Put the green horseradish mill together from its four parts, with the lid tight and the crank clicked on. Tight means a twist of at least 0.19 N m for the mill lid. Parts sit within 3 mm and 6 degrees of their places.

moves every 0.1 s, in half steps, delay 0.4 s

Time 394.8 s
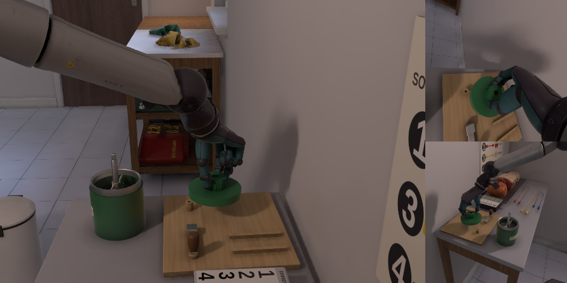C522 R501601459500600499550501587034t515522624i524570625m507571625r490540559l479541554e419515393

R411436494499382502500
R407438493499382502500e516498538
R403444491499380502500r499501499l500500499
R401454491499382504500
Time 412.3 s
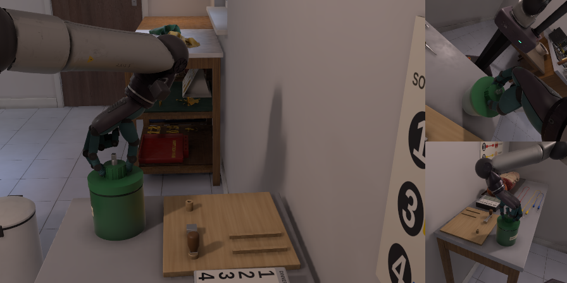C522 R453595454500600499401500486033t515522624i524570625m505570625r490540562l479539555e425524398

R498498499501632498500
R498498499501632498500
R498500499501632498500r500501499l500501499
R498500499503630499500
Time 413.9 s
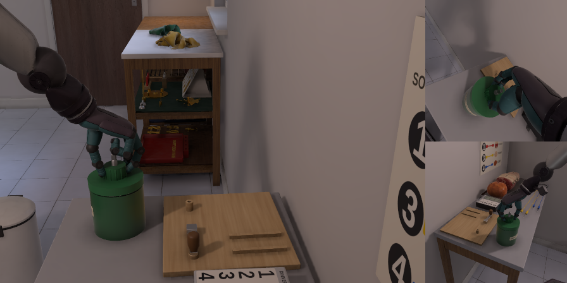C522 R454595454499600500588500548033t514522624i524569625m505570625r490542556l478542551e382476409

R497500497500534500500
R497500497500534500500
R497500497500536500500
R497500497498536499500
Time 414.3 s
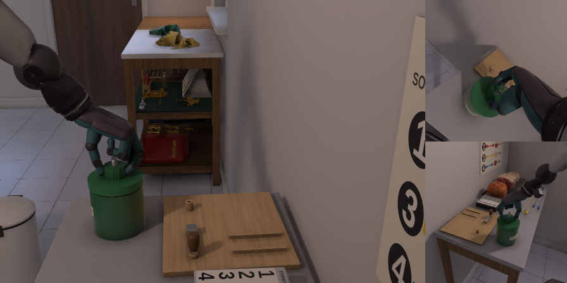C522 R454595454500600500597500526033t514522624i524569625m505570625r490542556l478542551e377473427

R497500497497540501500
R497500497497550501500e456544629
R497500497497560501500
R498500495498576499500
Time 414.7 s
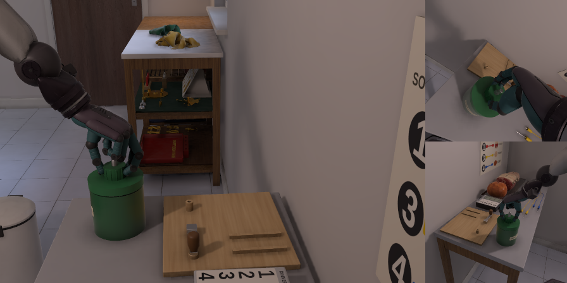C522 R454595454500600501600500504033t514522624i524570625m505570625r490542556l478542551e372474443

R497500497498594499500t505531490i497483495m501485495r500501500
R497498497498610499500
R497498497498622499500
R499500497500628500500
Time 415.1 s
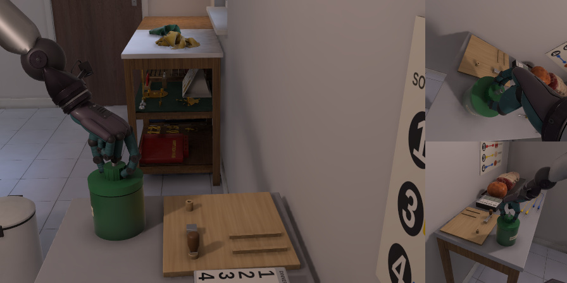C522 R454595454499600500596501473033t515522624i524570625m505570625r490542556l478542551e364481465

R496500499500632500500
R497500497500632500500
R497502497499630502500
R497502497499610502500
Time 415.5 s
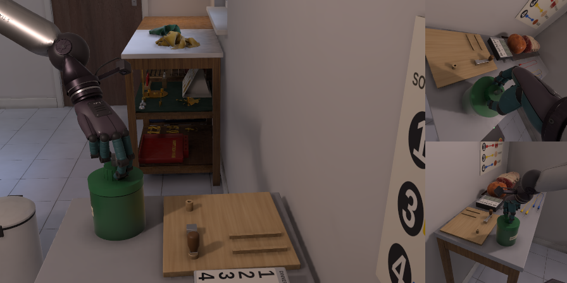C522 R453595454500600500558500418033t516521624i524570625m506570625r490543556l478542551e356505493

R499502497501586503500
R497502497502564501500
R497502497502554501500
R499502497502548501500
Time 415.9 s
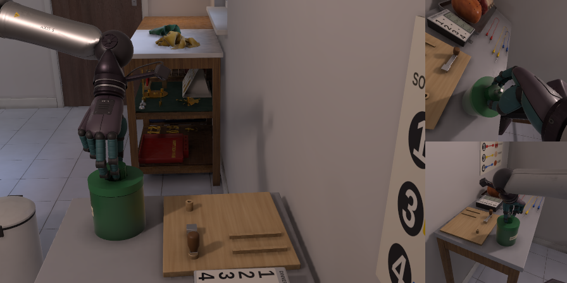C522 R453595454501600499481500402033t515521624i524570625m506570625r490543556l478542551e368524502

R499502497502546501500
R499502497504546501500e543510481
R497502497504546501500
R496502499502538501500
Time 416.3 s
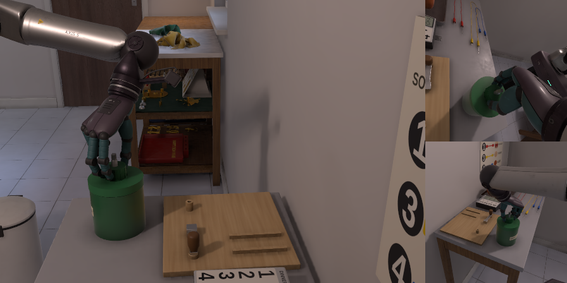C522 R453595454501600499444499417033t515521624i524570625m506570625r490543556l478542551e380528499

R496500499502528501500e523490483
R496500499502520501500
R496500499504516501500e517478481
R499498497500500500500e500502500
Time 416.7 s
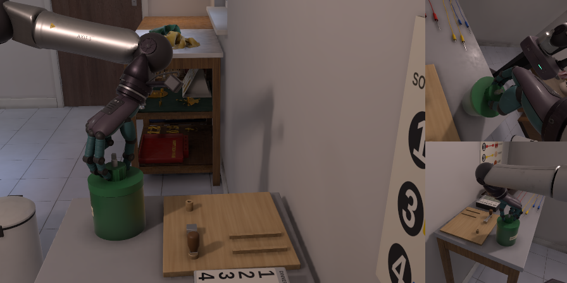C522 R453596454500600499423500436033t512522624i524569625m507570625r490543556l478542551e387530496

Rt509531490m499484494
hold
hold
hold
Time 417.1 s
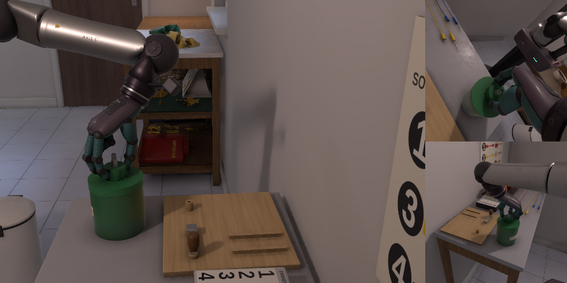C522 R453595454500600499416499445033t511522624i524569625m507570625r490543556l478542551e391529494

Rt508529492i497485496m499486495
Rt504513498i499493499m500493498
Rt500499500i500501500m500501500
Rt500497500i500503500m500503500
Rt500496500i500505500m500504500
Rt501493500i499508500m500508500r500499502l500499501
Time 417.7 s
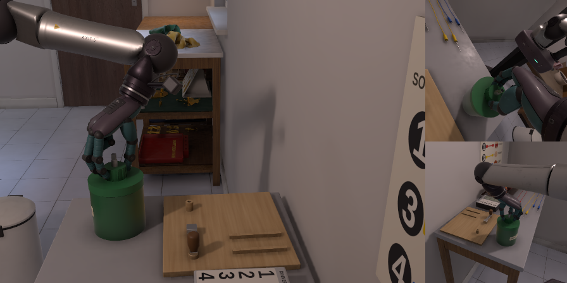C522 R453595454500600498418499442034t512521624i524569626m507570626r490543556l478542551e390530495

Rt502495500m500506500r500500504l501498505
Rt502498500i499504500r500499504l500499504
Rr501497505l500500505
R497496497t501501500m500499500r500497504l500499504
R496492499r500499504l501499504e499486496
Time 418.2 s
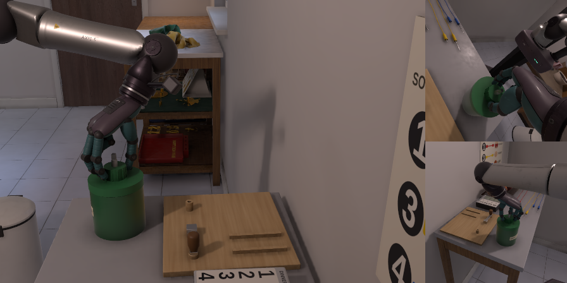C522 R453595454500600499418499443043t512517624i524575626m507575626r490543556l478541551e390530495

R498476499500484500500r500501503l501499503e486460493
R499456497500460500500r500500502
R499428497503430499500r500500502
R499408496503408499500
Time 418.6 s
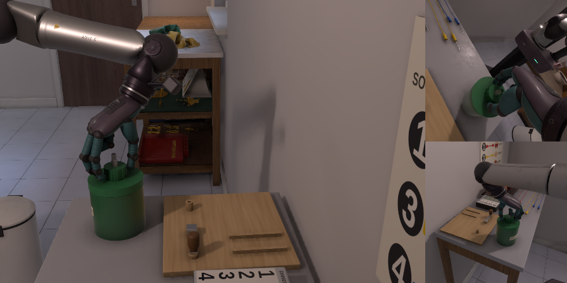C522 R453595454500600499418499443049t514515624i524579626m507579626r490540562l478540557e390530494

R519404488501394498500
R546420478498386499500
R573458468498384499500
R587502463500382500500
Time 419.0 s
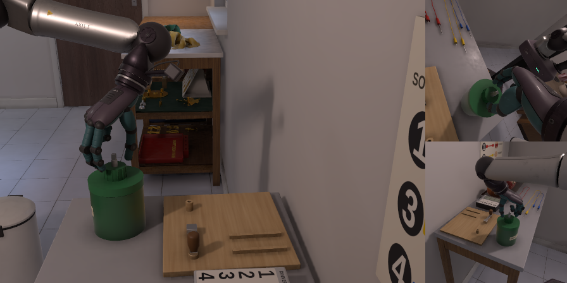C522 R453589454500600499432500427049t515515624i524579626m507578626r490540565l479539559e385521494

R592540463501382498500
R587562463499382497500
R580574465499382497500
R573582468501384498500
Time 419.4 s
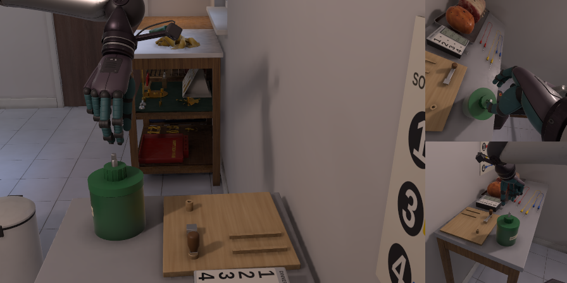C522 R460575451501600501492501400049t515515624i524579626m507578626r490540566l479539560e373508492

R561578473501396496500
R548568479501412496500e580454371
R538558484501424496500e574468369
R531556485501432496500e576480357
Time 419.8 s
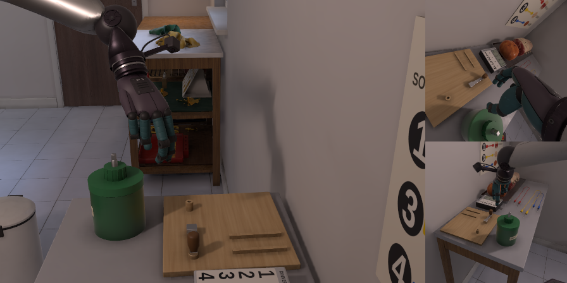C522 R476584445499600501561501421049t515515624i524579626m507578626r490540566l479539560e377499483

R526562486501438496500
R521558488501448496500
R511538493503468499500
R505516498503486499500
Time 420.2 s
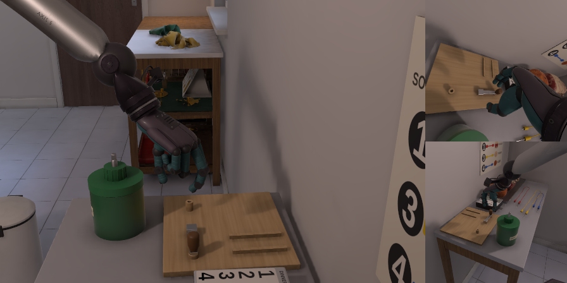C522 R486597442499600501595501468049t515515624i524579626m507578626r490540566l479539560e391490461

hold
hold
hold
R499518497t500505500i500494500m500494500
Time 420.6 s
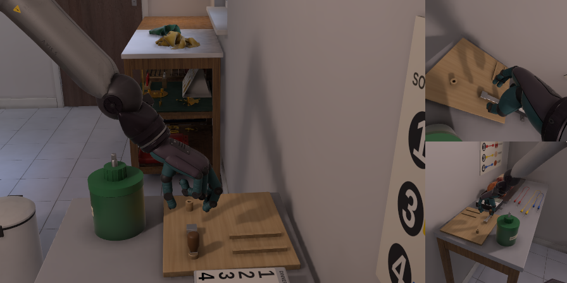C522 R490607440500600500600500500049t515515624i524579626m507578626r490540566l479539560e403490438

R499538497
R499556497i500494500m500494500
R499558497t500504500i500495500m500496500
R497550497t500504500
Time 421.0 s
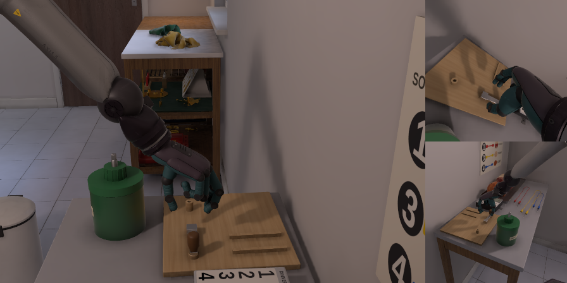C522 R490608440500600501600500501049t515515624i524579626m507578626r490540566l479539560e404490436

R496538499t500504500
R496522499i500498499m500498499
Rt501508498i500495498m499495498r500500498l500500498
R499500497t500501500i501500500m499500500r500500499l501500500
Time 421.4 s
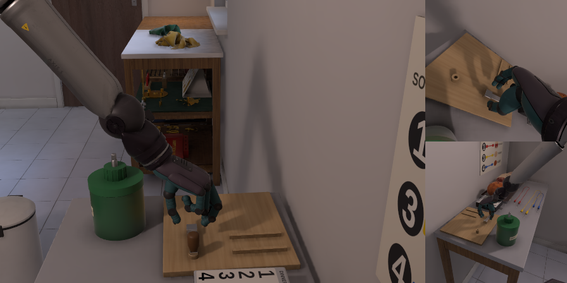C522 R490616440500600501600500501037t515520624i524572626m507571626r490540566l479539560e409494434

Ri500502500m500501500r500500501
Ri500503501r500500501l500500501
Rt500503500i500496500m500496500
Rt500505500i500496500
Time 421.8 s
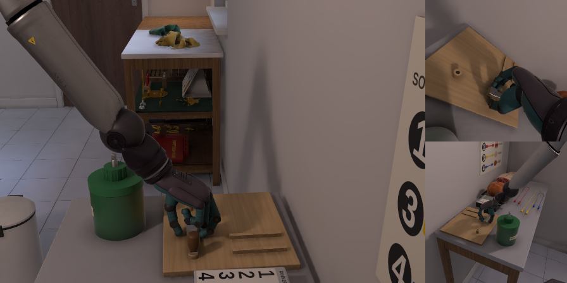C522 R490621440500600501600500501029t515524624i523568625m506568625r490540566l479539559e412497434

Ri500495500
Rt500504500i500496500m500495500
Rt500504500i500496500
Ri500495500m500496500
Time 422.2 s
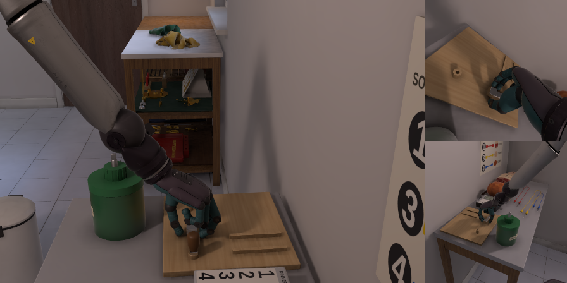C522 R490621440500600501600500501029t515525624i524569625m506568625r490540566l479539560e412497434

Rt500499500i499500500m500495500
Rt500506498i499497499m500497499
Rt502520493i498491497m500492496r500500498l501500498
Rt504532486i498484494m499487492r500500497
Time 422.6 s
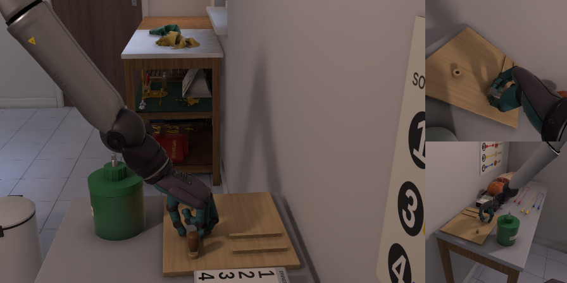C522 R490621440500600501600500501018t515530624i524563625m506562625r490540566l478539560e412497434

R498494499t504534484i498482493m499485492l501500497
R498474499t504533485m499484492r500500497
R498446499500502500500i497482493r500500497l501500497
R494414500500506500500
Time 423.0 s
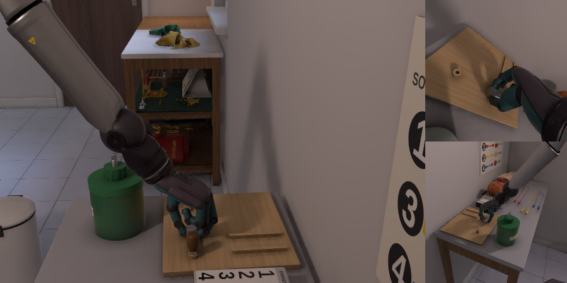C522 R490621440500600501600500501014t515532624i523562625m506560625r490540565l479539559e412497434

R489392502500510500500r500500497l500500498
R479380505500512500500l500500498
R469378510500512500500
R452384515500512500500r500501497l500501498
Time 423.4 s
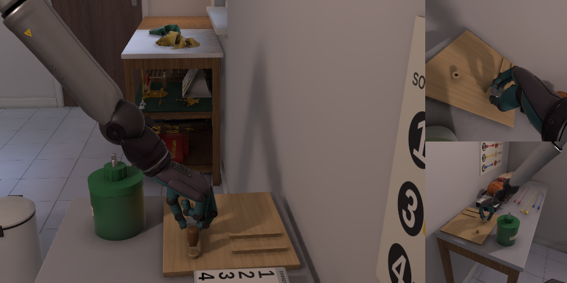C522 R490616440500600501600500500013t515533624i524561625m506560625r490540562l479539555e410495434

R438392520500512500500
R417410526500512500500
R402430531498514499500
R389458537497514501500r499501499l500501499
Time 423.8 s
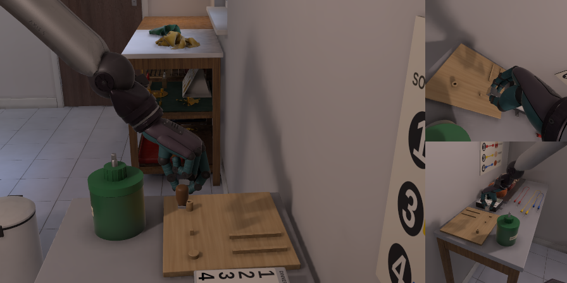C522 R486595441500600501600500493013t515533624i524562625m506560625r490540559l479539553e396485442

R387482538499512502500
R399508534499510502500
R419522524r500502499l500501499
R450520514500504500500
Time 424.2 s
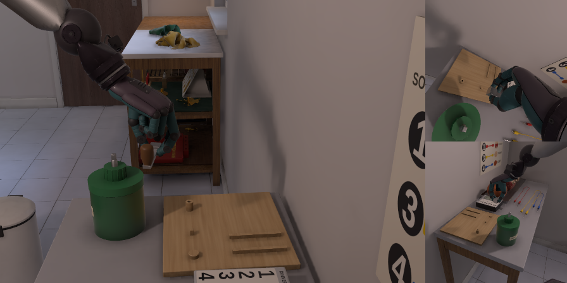C522 R472580446501600501599499485013t515533624i524562625m506560625r491541557l479540552e375477450

R477510505500502500500
hold
hold
hold
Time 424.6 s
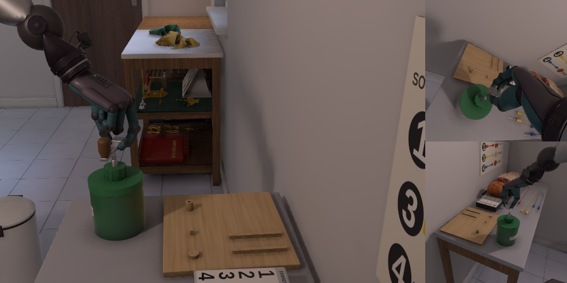C522 R455581452500600501598500480013t515533624i524562625m506560625r490542556l478542551e358475455

hold
R498502499500496500500
R496504499500492500500
R496508499
R497508497
R499510497
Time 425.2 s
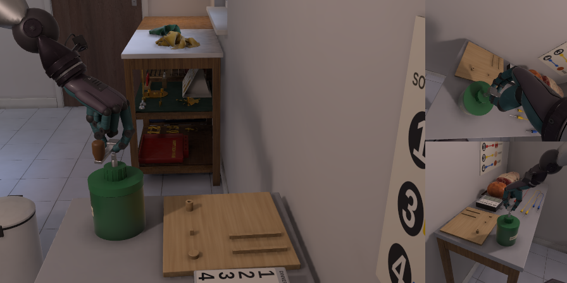C522 R453582452500600501598500479013t515533624i524562625m506560625r490543556l478542550e356475456

R499510497
R499510497
R499510497
R499510497
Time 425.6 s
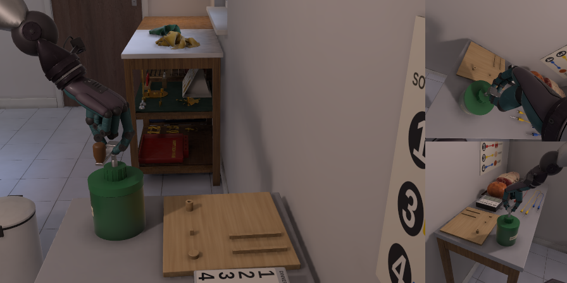C522 R453583453500600501598500483013t515533624i524562625m506560625r490543556l478542550e357475455

R499510497
hold
R499502497
hold
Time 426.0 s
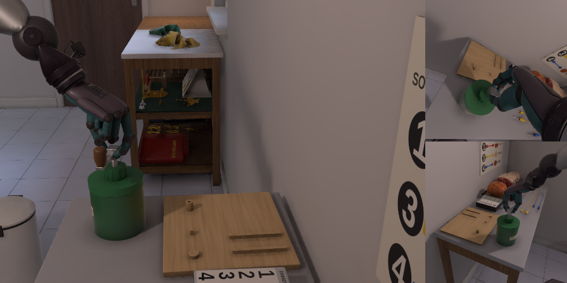C522 R453585453500600501598500483013t515533624i524562625m506560625r490543556l478542550e359475456

hold
Rt501517494i498491497m500492497
Rt501500500i500499500m500499500
Rt500498500i500502500m500502500
Rt500496500i500504500m500504500
Rt500494500i500507500m500507500r500499502l500499501
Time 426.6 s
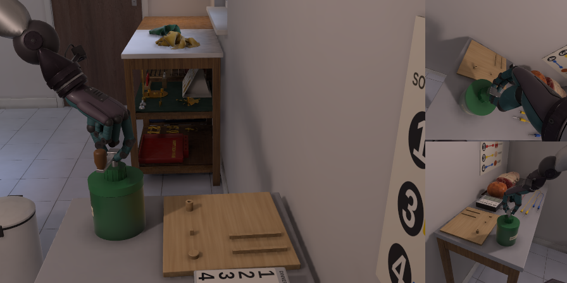C522 R453587453500600501598500483013t515533624i524562625m506560625r490543556l478542550e360476457

Rt500494500i500507500m500507500r500497503l501498505
Rt500496500i500503500r500498506l500498504
Rt500499500r500499504l501498504
R499492497r500500503l501499504
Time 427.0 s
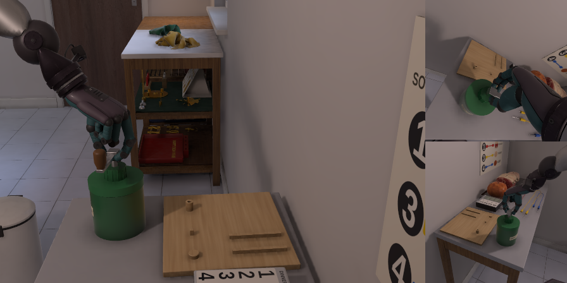C522 R453587453500600501598500483018t515530624i524564625m506562625r490543556l478542550e360476457

R499480497r500500502l501500504
R499468497r500500502
R503462499r500500502l500500502
R511468498r500500502
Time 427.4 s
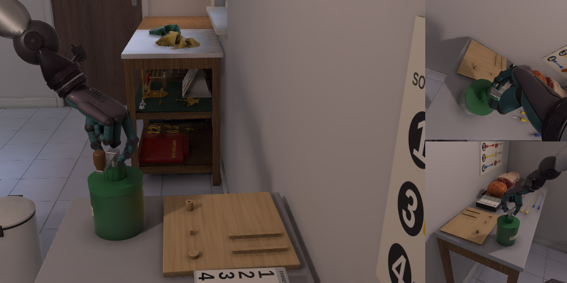C522 R453587453500600501598500483029t515525624i524569625m506569625r490541561l478540555e360476457

R524482498r500500502
R528500499r500500502
R522516499
R513526498
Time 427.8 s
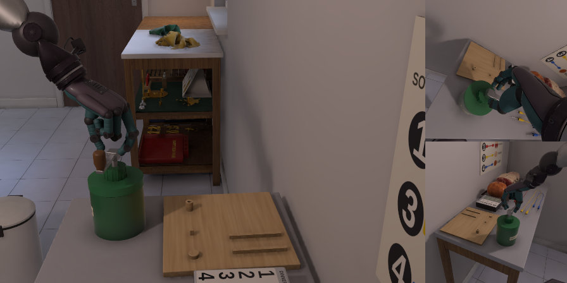C522 R453582453500600501598500483029t515525624i524569625m506569625r490541563l479539559e357475455

R505530498500500500500
R499526496
R495526496
Rt499501501
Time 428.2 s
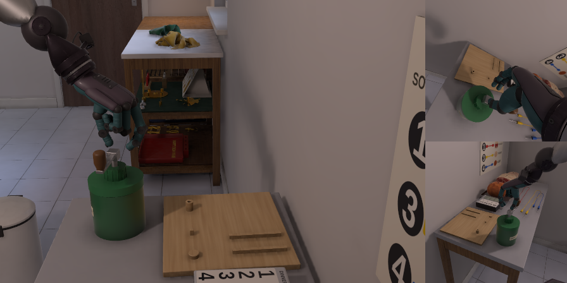C522 R458581453500600501598500482029t515525624i524569625m506569625r490540565l479539559e360475455

Rt498501501
Rt498501501
R499524496496500499500
Rt498502501
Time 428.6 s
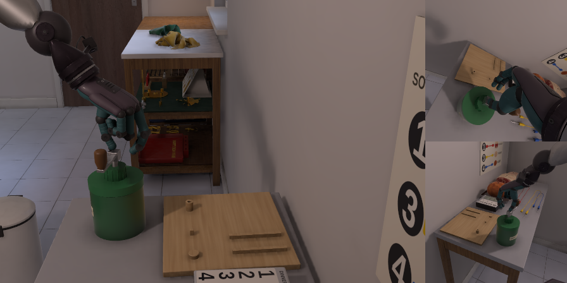C522 R458583453500600502598501482030t516524623i524569625m506569625r490540566l479539559e363476456

hold
R497512497t497502501
R497492497
R497464497t497502501
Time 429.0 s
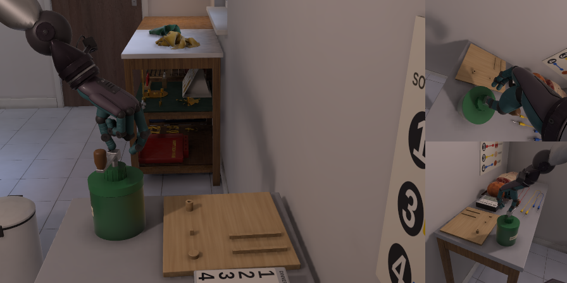C522 R458583453499600502598501482029t516525624i524569625m506569625r490540566l479539559e363476455

R495428496
R480406495t501500500
R459406490t502499499
R447426488e426472421
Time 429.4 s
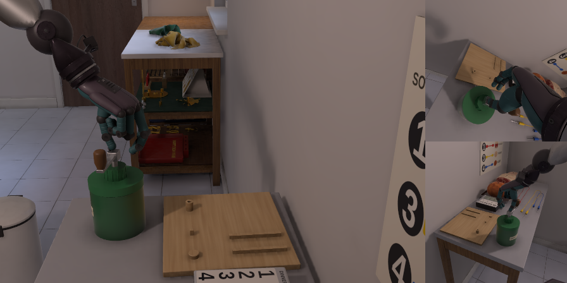C522 R458583453498600501598502482028t515525625i524569625m506569625r490540566l479539559e362476455

R448450486e440480424
R458468487e455488442
R471482492
hold
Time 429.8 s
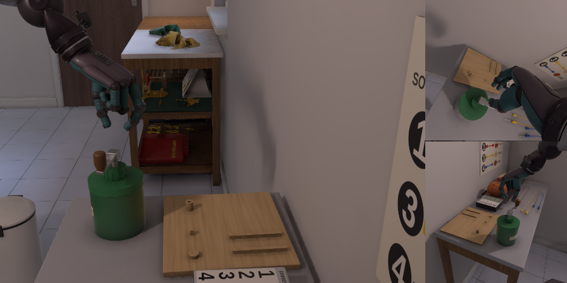C522 R456569453500600500598500483028t514526625i524569625m506569625r490540566l479539559e352472449

hold
hold
hold
hold
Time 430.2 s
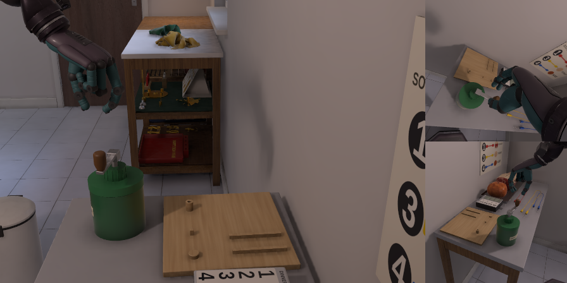C522 R448562451500600500598500482029t515525624i524569625m506569625r490540566l479539559e343469438

hold
hold
hold
hold
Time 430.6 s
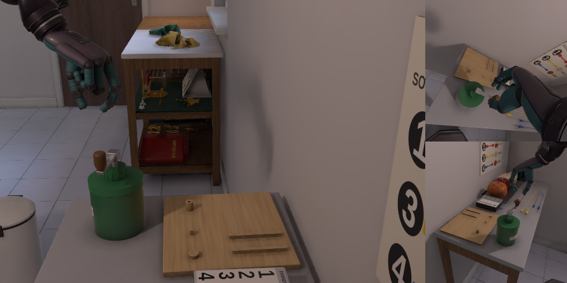C522 R447561451500600500598500482029t515525624i524569625m506569625r490540566l479539559e342469437

hold
hold
hold
hold
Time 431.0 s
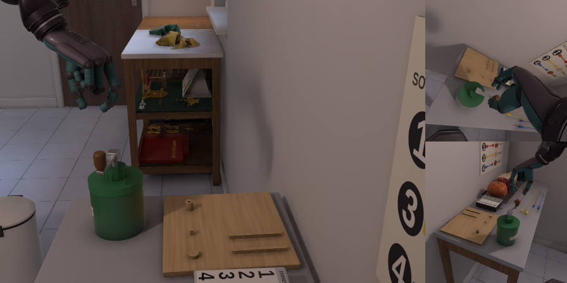C522 R447561451500600500598500482029t515525624i524569625m506569625r490540566l479539559e342469437

done
